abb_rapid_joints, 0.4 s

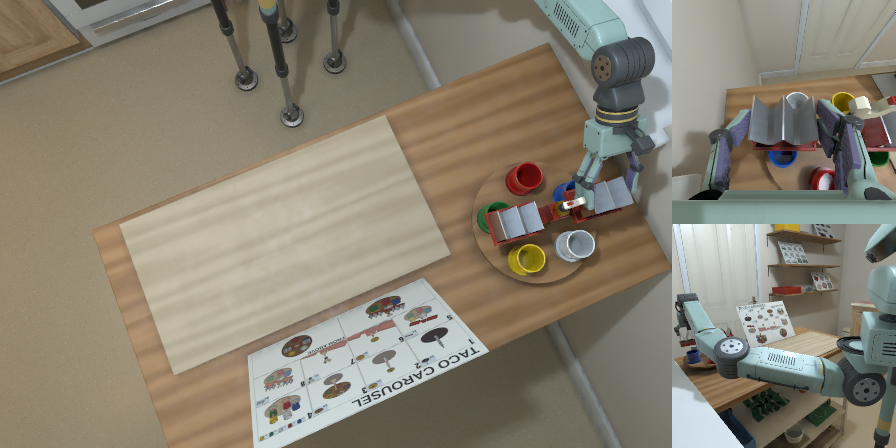R joints -19 97 69 54 95 63 2, 1012 -193 201, 59 -45 -67, -61 -79 0, 80. Torso joints 620. Base. Camera 732 -678 1120, -10 14 -99, 80 60 0
MoveAbsJ [-19.0,97.5,68.8,54.2,94.5,63.5,2.3], vmax, fine, tool0;
g_MoveTo 79.9;
Set_torso [619.7];
Set_base [0.0,0.0,0.0];

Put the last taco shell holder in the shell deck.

MoveAbsJ [-18.8,97.4,68.8,54.0,94.5,63.4,2.4], vmax, fine, tool0;
g_MoveTo 70.9;
Set_base [0.2,-0.2,0.0];
